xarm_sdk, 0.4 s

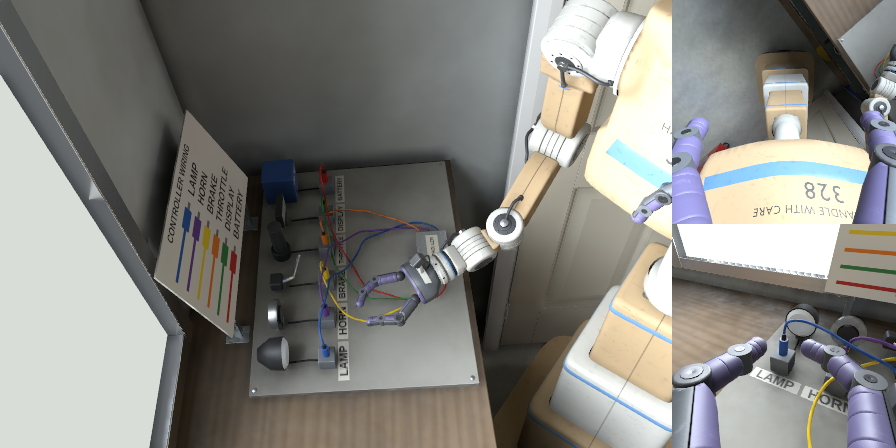R 388 -444 997, 88 -43 -18, -44 -90 -1, 28, tips 0 -23 145, 0 22 146. L 284 -2 1446, 0 0 -100, 0 -100 0, 126, tips 0 75 146, 0 -74 147. Base. Camera 851 -1 2090, -42 -45 -79, -63 77 -10
right.set_servo_cartesian([388.2, -443.5, 996.7, -176.9, -79.5, -29.3])
right.set_gripper_position(191)
right.move_thumb(0.0, -22.8, 145.5)
right.move_index(0.0, 22.1, 146.1)
left.set_servo_cartesian([283.9, -2.5, 1446.0, -179.8, 0.2, 0.0])
left.set_gripper_position(850)
left.move_thumb(0.0, 74.6, 146.0)
left.move_index(0.0, -74.0, 146.6)
base.move(0.0, 0.0, 0.0)

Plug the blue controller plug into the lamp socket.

right.set_servo_cartesian([379.8, -439.8, 1019.8, -177.1, -80.1, -29.0])
right.set_gripper_position(189)
right.move_index(0.0, 22.7, 146.1)
left.set_servo_cartesian([283.9, -2.5, 1446.0, -179.9, 0.0, 0.0])
